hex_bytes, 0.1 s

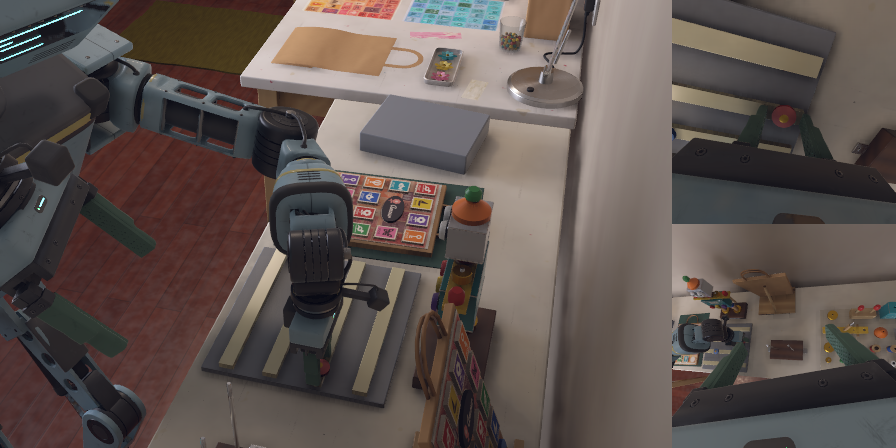R -189 499 541, 65 76 2, -3 5 -100, 110. L -33 919 836, 0 100 1, -26 1 -96, 46. Base. Camera 951, -1 62 78, 100 1 0

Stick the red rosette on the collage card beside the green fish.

8008008008008008000008008008008007FF7F3BE9800800800
